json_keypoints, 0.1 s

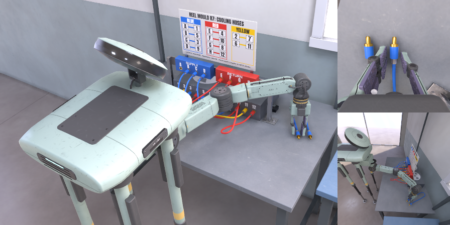R 765 -379 22, -17 -9 -98, -48 88 0, 30. Base. Camera -615 -770 1210, 61 52 -60, 58 -81 -11
{"arm": {"points": [786.1, -367.3, 140.1, 777.2, -400.3, 22.4, 753.4, -356.8, 22.4]}, "base": [0.0, 0.0, 0.000]}

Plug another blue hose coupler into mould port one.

{"arm": {"points": [786.1, -367.3, 139.8, 770.1, -387.4, 22.2, 760.5, -369.8, 22.2]}}
